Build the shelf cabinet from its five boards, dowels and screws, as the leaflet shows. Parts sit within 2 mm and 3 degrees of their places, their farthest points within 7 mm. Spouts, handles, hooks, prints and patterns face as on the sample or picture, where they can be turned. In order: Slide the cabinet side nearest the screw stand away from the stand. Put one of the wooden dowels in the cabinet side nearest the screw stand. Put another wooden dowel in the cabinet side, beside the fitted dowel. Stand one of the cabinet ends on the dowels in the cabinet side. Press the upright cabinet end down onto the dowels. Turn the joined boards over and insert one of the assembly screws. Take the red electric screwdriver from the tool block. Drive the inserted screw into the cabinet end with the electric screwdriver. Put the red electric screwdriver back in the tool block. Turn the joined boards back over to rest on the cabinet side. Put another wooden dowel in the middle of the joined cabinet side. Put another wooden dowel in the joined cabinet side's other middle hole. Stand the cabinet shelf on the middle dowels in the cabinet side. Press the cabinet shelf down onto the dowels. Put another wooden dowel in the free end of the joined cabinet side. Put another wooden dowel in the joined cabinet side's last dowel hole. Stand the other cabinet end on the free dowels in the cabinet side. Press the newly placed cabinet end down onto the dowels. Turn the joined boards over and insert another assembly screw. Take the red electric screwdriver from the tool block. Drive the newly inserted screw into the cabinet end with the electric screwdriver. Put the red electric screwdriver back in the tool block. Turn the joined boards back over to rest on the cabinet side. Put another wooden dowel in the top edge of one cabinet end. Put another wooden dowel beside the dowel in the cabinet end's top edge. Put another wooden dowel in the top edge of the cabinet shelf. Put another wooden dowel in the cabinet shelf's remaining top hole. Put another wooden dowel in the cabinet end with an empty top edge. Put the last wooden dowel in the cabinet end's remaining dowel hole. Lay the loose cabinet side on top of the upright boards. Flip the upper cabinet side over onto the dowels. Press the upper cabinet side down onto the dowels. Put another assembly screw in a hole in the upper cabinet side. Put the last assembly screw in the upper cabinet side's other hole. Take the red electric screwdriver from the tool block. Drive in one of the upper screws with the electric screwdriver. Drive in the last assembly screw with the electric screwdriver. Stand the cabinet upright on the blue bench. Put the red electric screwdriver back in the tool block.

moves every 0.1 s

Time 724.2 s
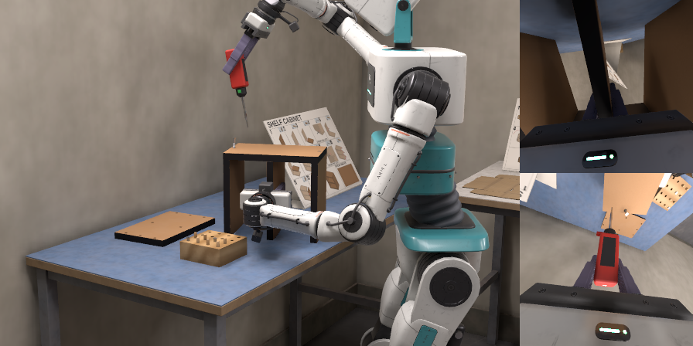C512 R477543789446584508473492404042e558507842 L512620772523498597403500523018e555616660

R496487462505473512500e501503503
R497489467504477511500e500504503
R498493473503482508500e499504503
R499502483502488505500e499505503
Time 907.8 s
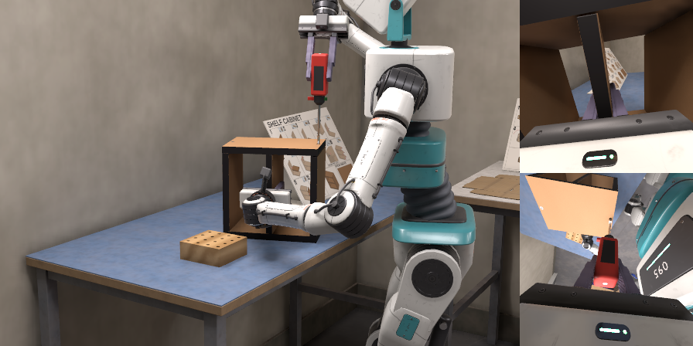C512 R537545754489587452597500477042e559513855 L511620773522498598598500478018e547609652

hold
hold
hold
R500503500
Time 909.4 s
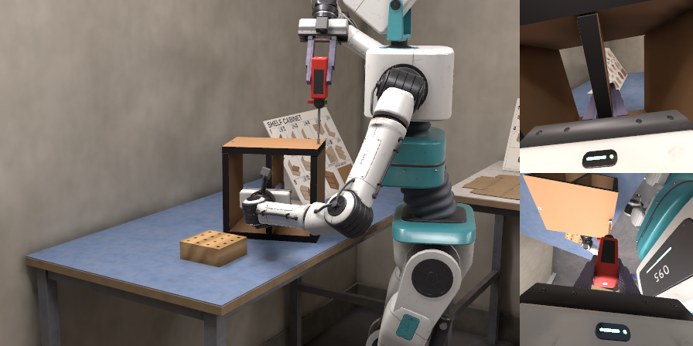C512 R537547754489587452598500478042e559514856 L511620773522498598598500478018e547609652

R499502501
R500503501
hold
R500503500
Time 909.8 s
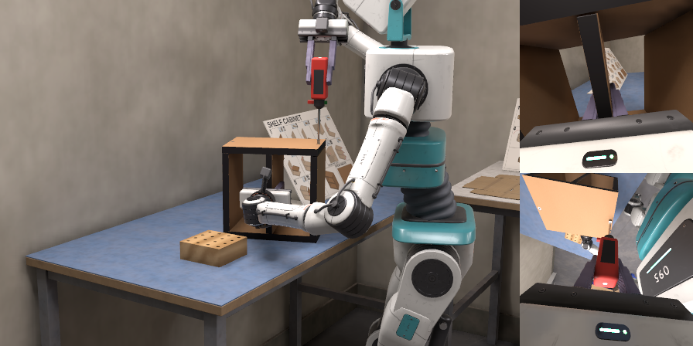C512 R537547754489587451598500478042e559515856 L511620773522498598598500478018e547609652

hold
R500503500
R500504500
hold
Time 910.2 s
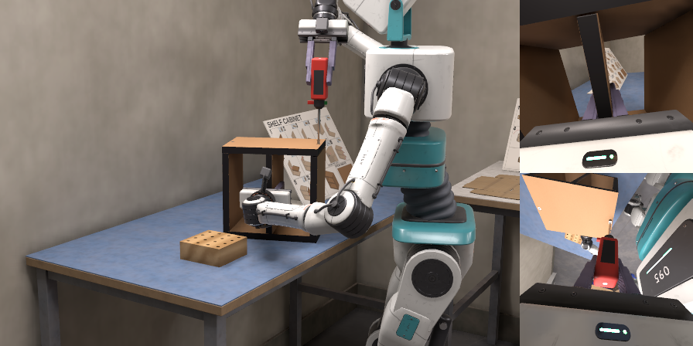C512 R537548754489587451598500478042e559515856 L511620773522498598598500478018e547609652

hold
R499504500e503498501
hold
R500505501
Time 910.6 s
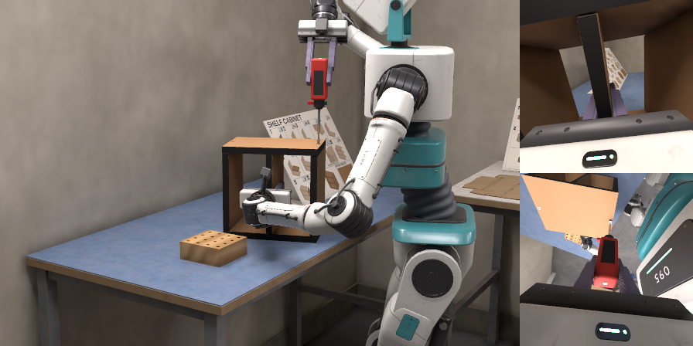C512 R537548754489587451598500479042e559514856 L511620773522498598598500478018e547609652

hold
R500505500
R499505500
R499506500
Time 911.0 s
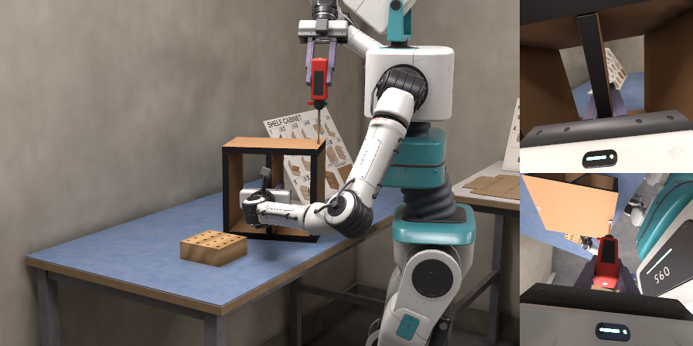C512 R537548754489587451598500479042e559514856 L511620773522498598598500478018e547609652

hold
hold
R500506500
R500507500
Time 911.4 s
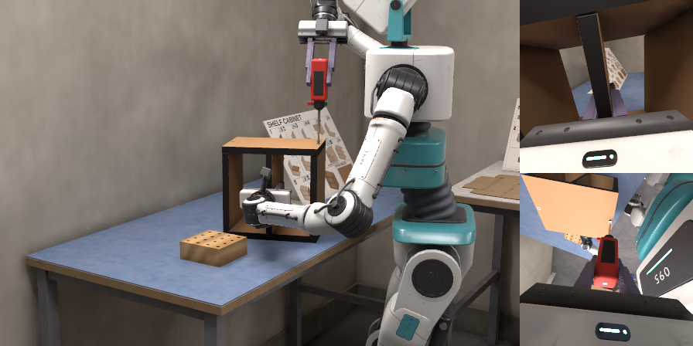C512 R537548754489587451598500479042e559515856 L511620773522498598598500478018e547609652

hold
hold
R499507501
hold
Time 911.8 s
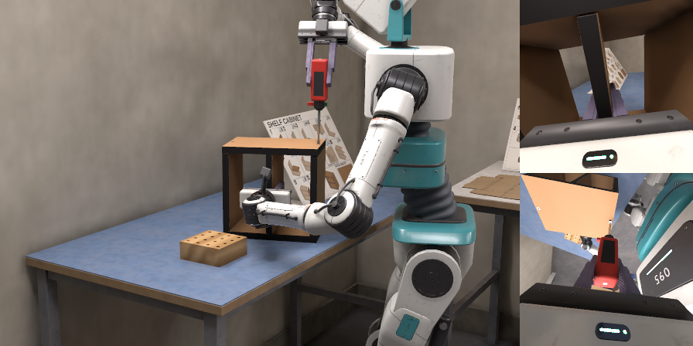C512 R537549754489587451598500479042e559515856 L511620773522498598598500478018e547609652

R499508500
hold
R500508500
R500508500500503500500
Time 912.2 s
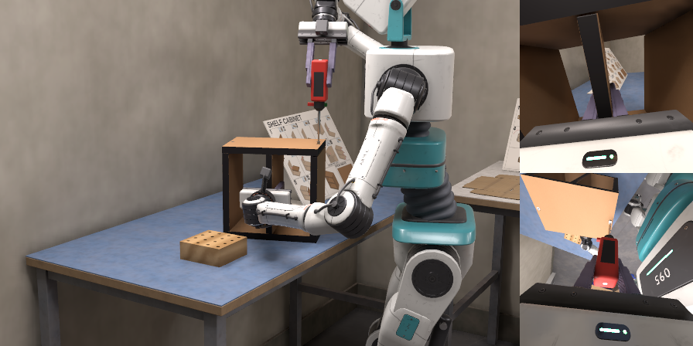C512 R537549754489587451598500479042e559515856 L511620773522498598598500478018e547609652

hold
R499508501
R499508501
R499508500
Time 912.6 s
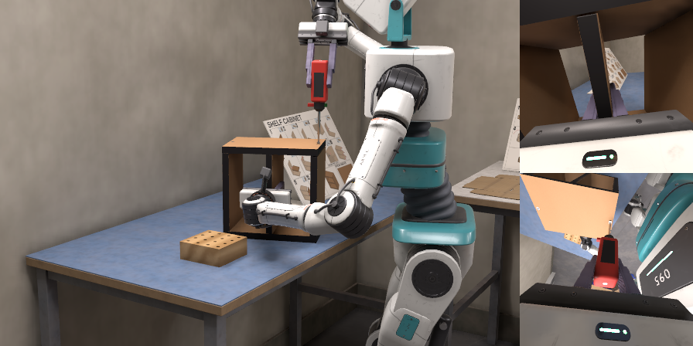C512 R537549754489587451598500479042e559515857 L511620773522498598598500478018e547609652

R499508500
R499508500
hold
hold
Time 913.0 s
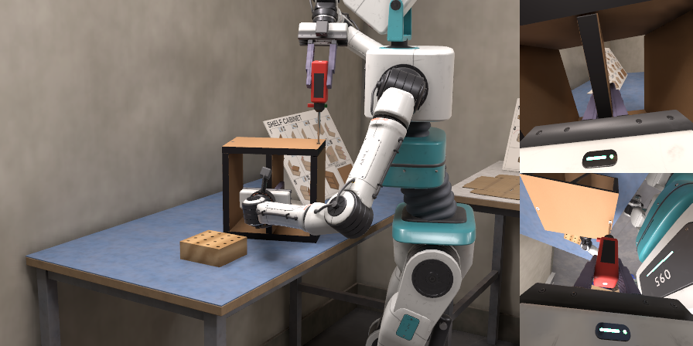C512 R537550754489587451598500479042e559515856 L511620773522498598598500478018e547609652

hold
hold
hold
R499506501
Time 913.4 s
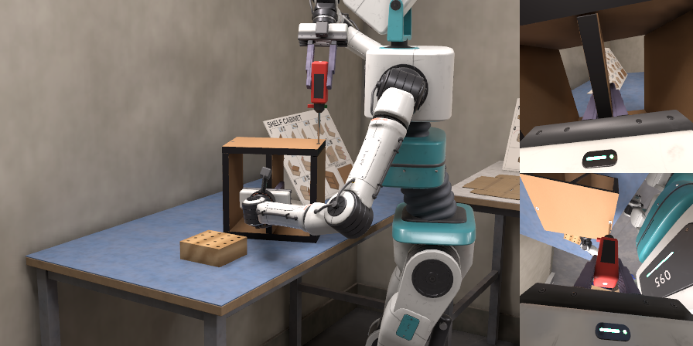C512 R537550754490587451598500480042e559516856 L511620773522498598598500478018e547609652

hold
hold
hold
hold
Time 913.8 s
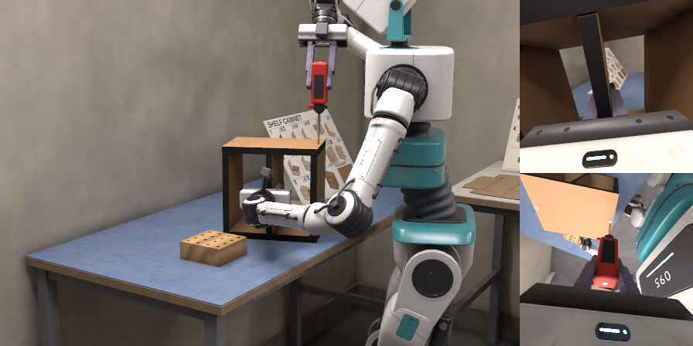C512 R537551754490587451598500480042e559516857 L511620773522498598598500478018e547609652

hold
hold
hold
hold
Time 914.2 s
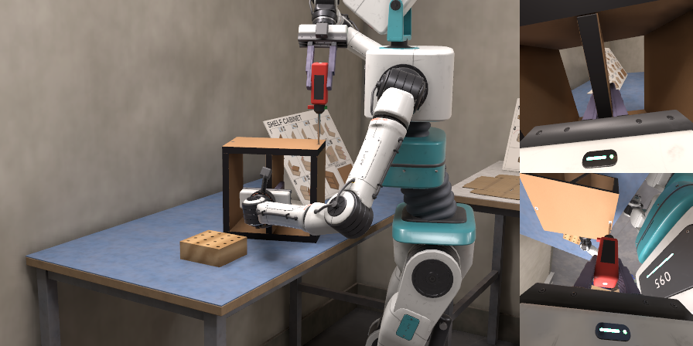C512 R538551754490587451598500480042e559516857 L511620773522498598598500478018e547609652

hold
hold
hold
hold
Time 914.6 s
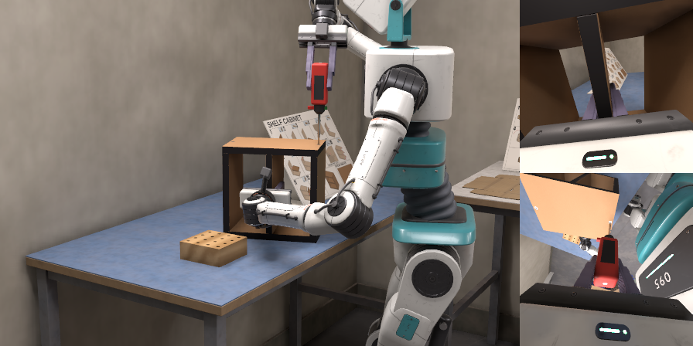C512 R538551754490587451598500481042e559516857 L511620773522498598598500478018e547609652

hold
R498503501
hold
R499504501
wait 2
R498505500
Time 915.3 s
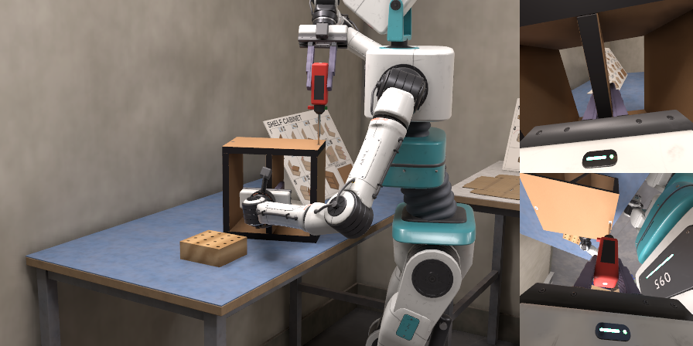C512 R538551754490587451598500481042e559516857 L511620773522498598598500478018e547609652

hold
R498506501
hold
hold
R498507500
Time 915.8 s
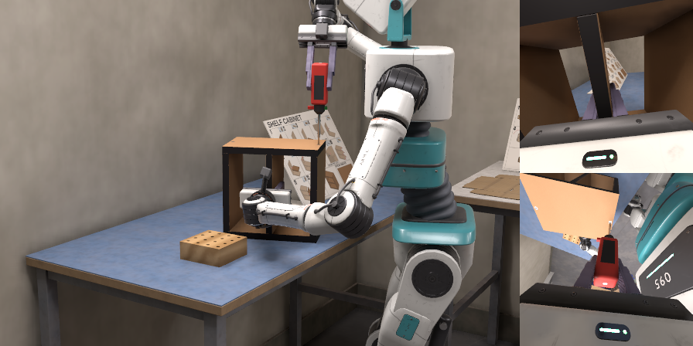C512 R538551754490587451598500481042e559516857 L511620773522498598598500478018e547609652

hold
R498508501
hold
hold
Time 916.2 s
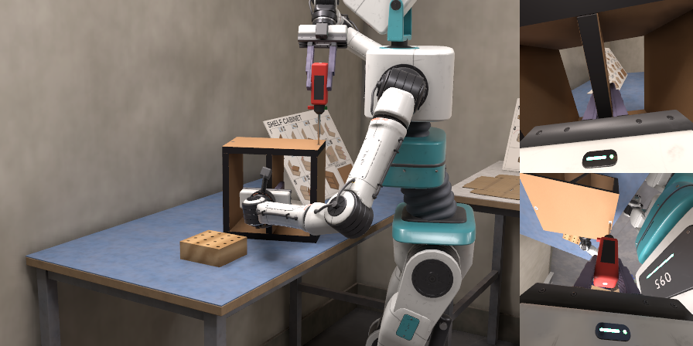C512 R538551754490587451598500481042e559516857 L511620773522498598598500478018e547609652

R499509500
hold
R498510500
R498510501
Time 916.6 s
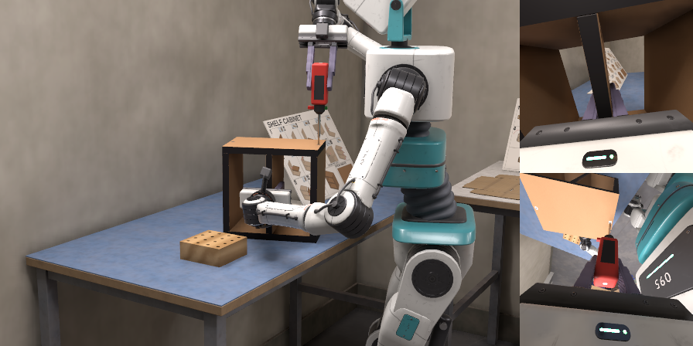C512 R538551754490587451598500481042e559516857 L511620773522498598598500478018e547609652

hold
hold
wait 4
R499503501500503500500
R500496501500501500500
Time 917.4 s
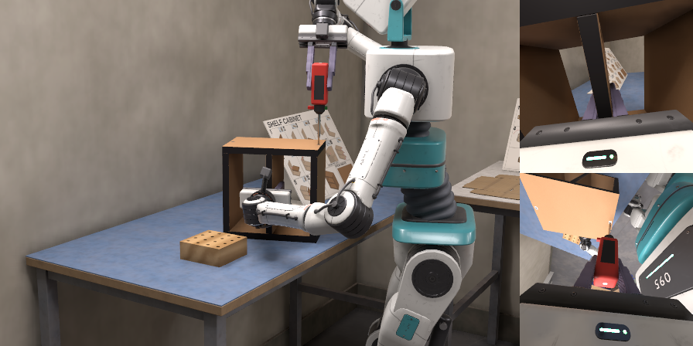C512 R538551754490587451598500481042e559517857 L511620773522498598598500478018e547609652

R500488501
R500479502500504500500
R500479505501506498500
R498484511502510496500e509487500
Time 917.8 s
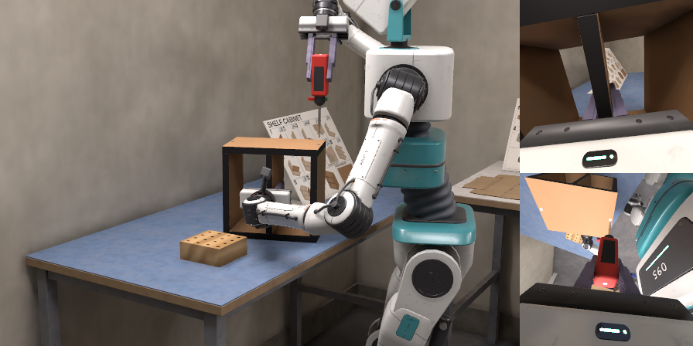C512 R537545755489587452597499476042e560513856 L511620773522498598598500478018e547609652

R495492522503516492500e513490505
R494498532504522488500e515495509
R492500538505525486500
R493500540506527486500 L501499501498500501500
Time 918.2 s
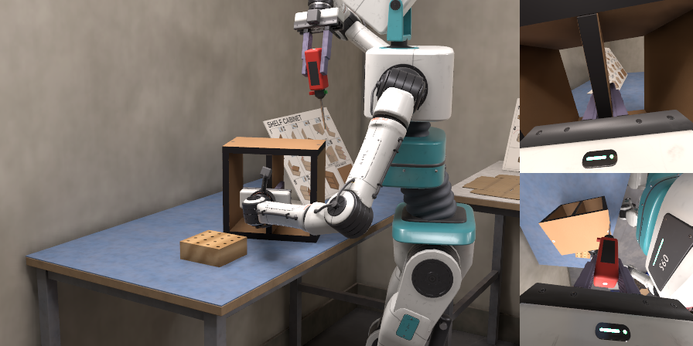C512 R535543768490591460584486447042e566511859 L511620773522498598598500478018e547609652

R493501541506528486500 L502489502499500505500
R493500541506528487500 L503477502500500512500e493492491
R493500541507528487500 L505464504505500528500e494492492
R494500540507528488500 L505458505510501541500
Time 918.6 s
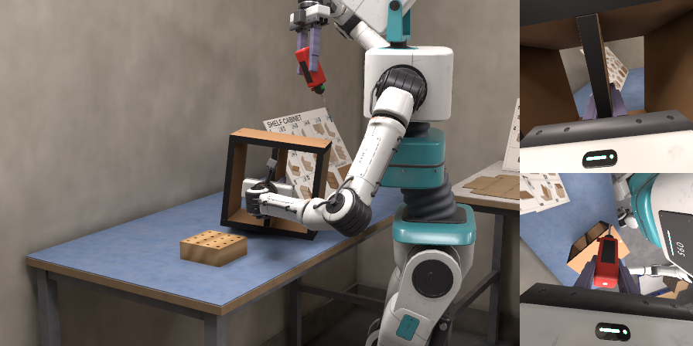C512 R531543786496596472549478416042e571510862 L513614773521501598596519479018e546607649

R494500541508528489500 L507463507511501545500
R493500541508529490500e510494502 L508475507511500545500
R493500540509529491500 L509490507512501545500
R494499540509529492500 L510503506511501544500
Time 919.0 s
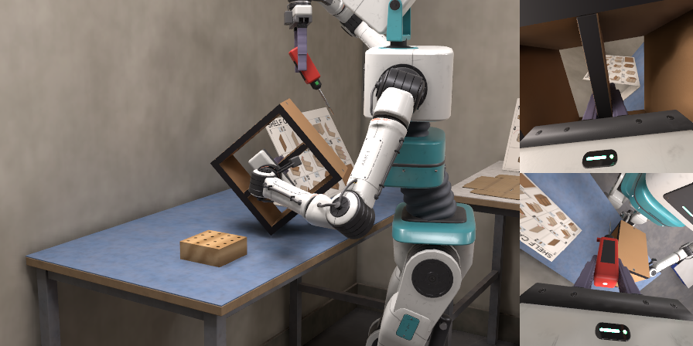C512 R528543804502599484504484401042e575508863 L516605776522500598557581487018e549610652

R493500540510529493500 L509515506509500540500
R494500540510529494500e510488497 L507520506508500536500
R494499540510529495500e515479493 L505520504505500525500
R493498540511529496500e514478491 L504515502503499514500
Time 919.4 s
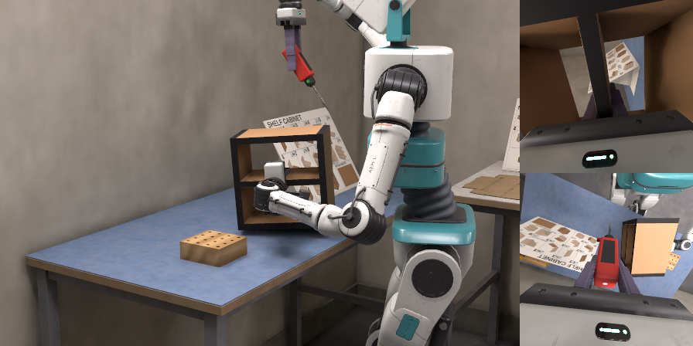C512 R525544823508600496459499409042e579504862 L518615779522500598505600499018e556615659

R493498540511529497500e507485492 L503510500501500506500
R493499540512529498500e502492494 L502509500500501501532
R493499540512529499500e498495495 L500504500500500500500
R493498540513529500500e496496495 L500499498
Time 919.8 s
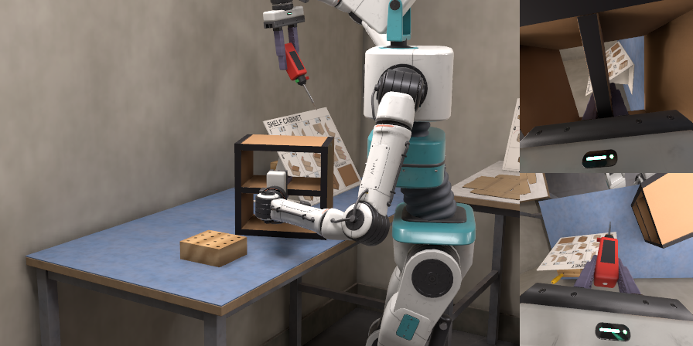C512 R521543841513599508424515437042e581499859 L519618779522499598499600501028e557616660

R493498540513529501500e495496494 L499503490
R492499540513528501500e494497494 L497506479
R491499540513528502500e493497493 L494504466
R491499540514528503500 L491502455
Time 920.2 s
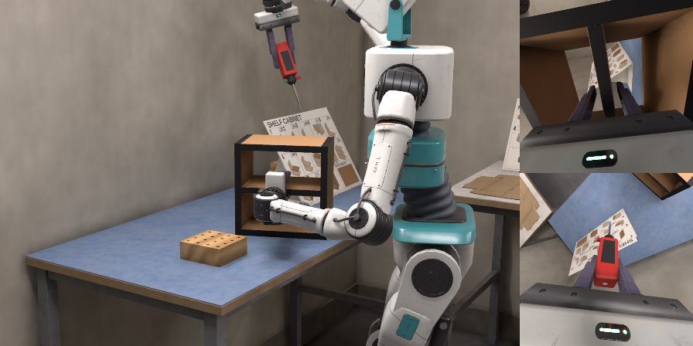C512 R518543859518596521404522480042e578498857 L517619770522500598499600500050e559614654

R492498540514527505500 L489502448
R492498540515527505500 L488502446
R492500542515527506500 L489501449e503485475
R493504545515526506500 L491501454
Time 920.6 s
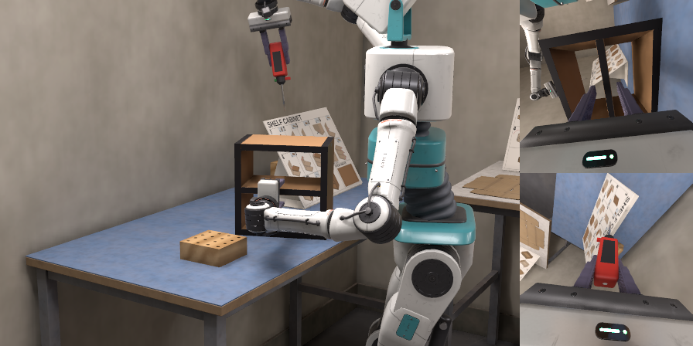C512 R515543877523592533405514527042e573498854 L512619747522501598499600500050e561608642

R496513550514524505500 L493501465
R500522554512521505500 L496501477
R505532553508513503500 L498500489
R510539549504505502500e505528524 L499500497
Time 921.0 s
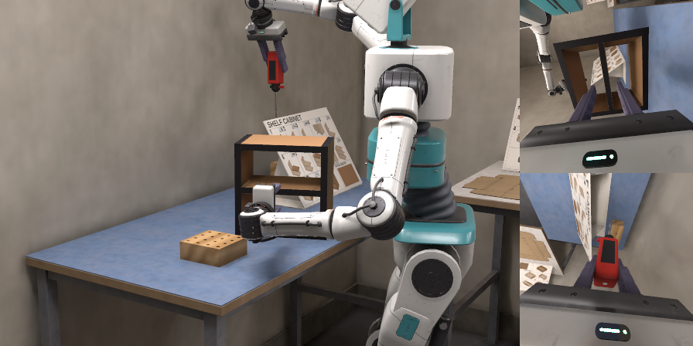C512 R516552900529587540417501556042e569505858 L510619736522500598499600500050e562605638

R512543545501501501500e509532526
R512545544e508532522
R512544543e506531518
R512543542
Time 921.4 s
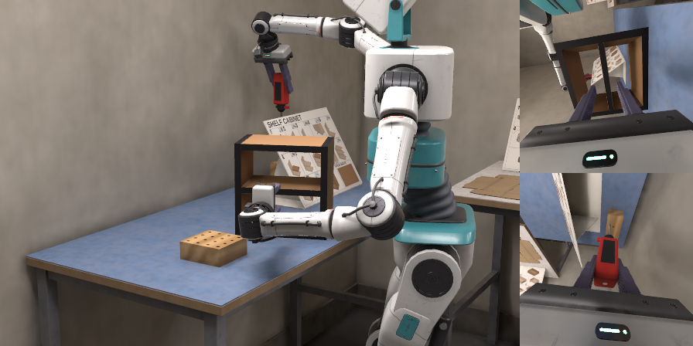C512 R521572920529587540418500557042e573519867 L509619736522500598499600500050e561605638

R512540540
R510536535e499526507
R506528523e498520505
R503520511
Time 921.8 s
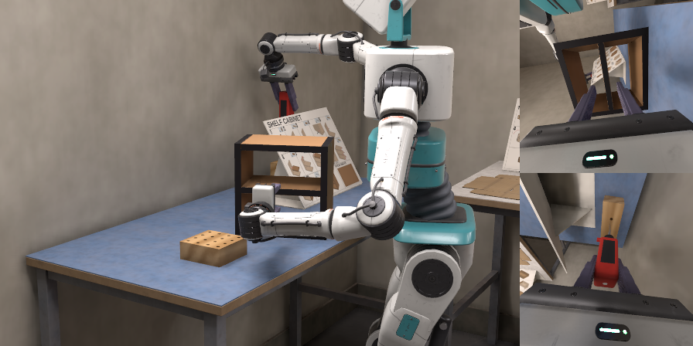C512 R526588935529587540418500557042e572530871 L509619736522501598499600500050e561605638

R500509503
hold
R499499499
hold
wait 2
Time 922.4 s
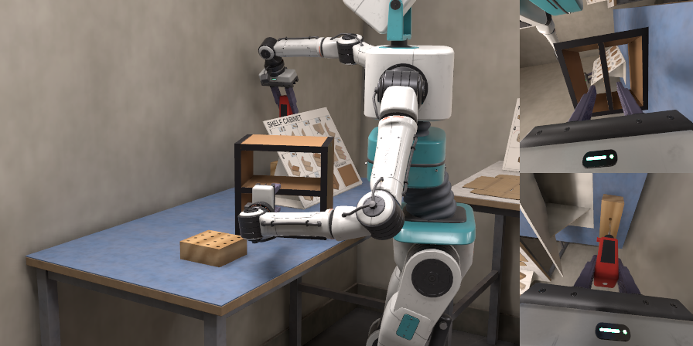C512 R526591936528587541418500557042e572531871 L509619736522500598499600500050e561605638

hold
R500499498
hold
R500498499
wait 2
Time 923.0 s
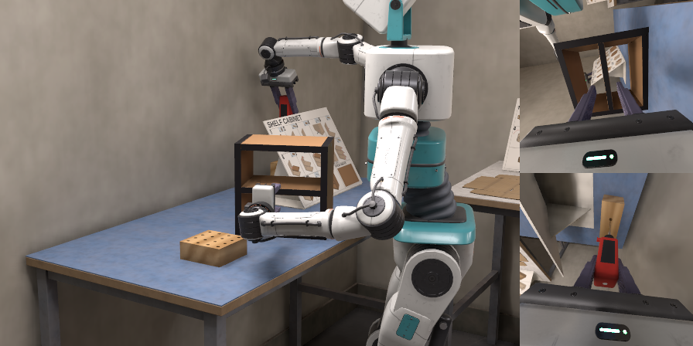C512 R526591936528587541418500557042e572531871 L510619736522500598499600500050e561605638

R500503500501500500500
R500507500
R500509500
R500508499
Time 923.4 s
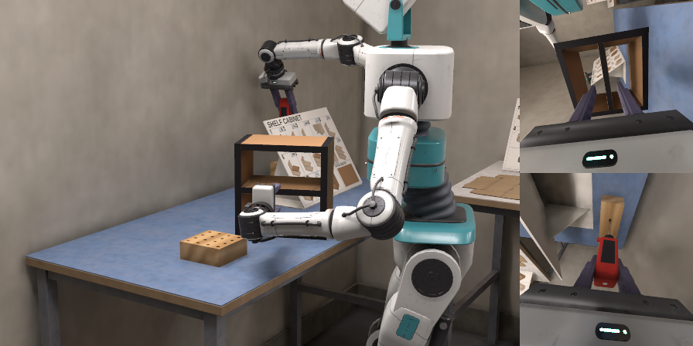C512 R526594936528587541418500557042e573532871 L510619736522500598499600500050e561605638

R500508499501500500500
R500508500
R500505500500500500500
hold
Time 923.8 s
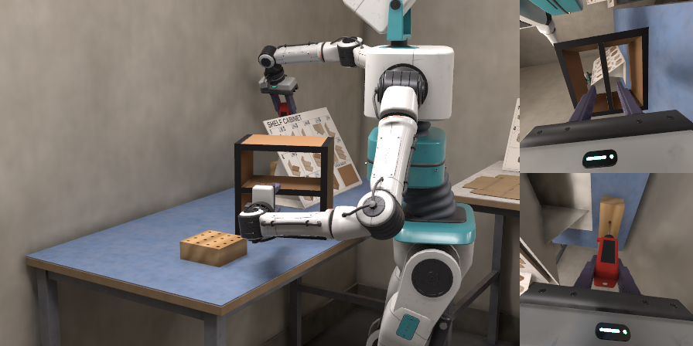C512 R526598936528586542418499557042e573534872 L509619736522500598499600500050e561605638

hold
hold
R500508499
R500518499
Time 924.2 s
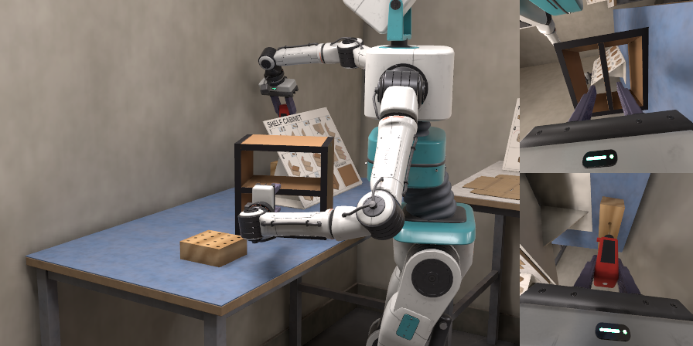C512 R526599936528586542418499557042e573534872 L510619736522500598499600500050e561605638

R500524500
R500524500
R500521500
R500514500500500500524
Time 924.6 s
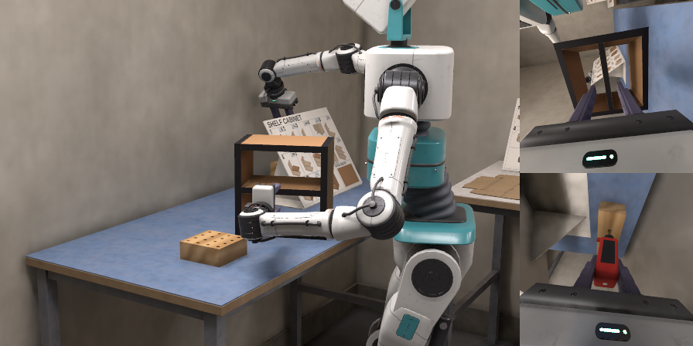C512 R526610936528586542418499557042e572539872 L509619736522500598499600500050e561605638

R500506500
R500501500
hold
hold
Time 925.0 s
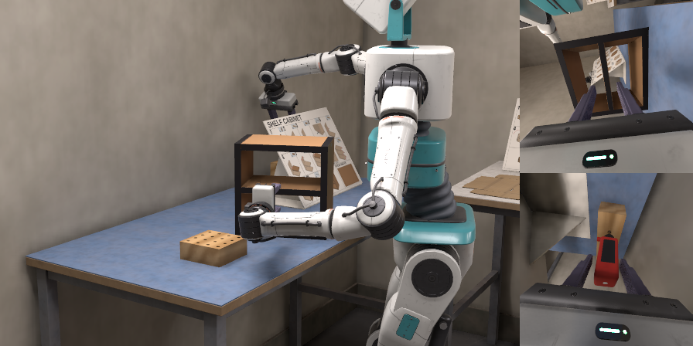C512 R526611936528586542418499557066e572540872 L510619736522500598499600500050e561605638

hold
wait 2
R500498499
R497490495
R493481491e499487497
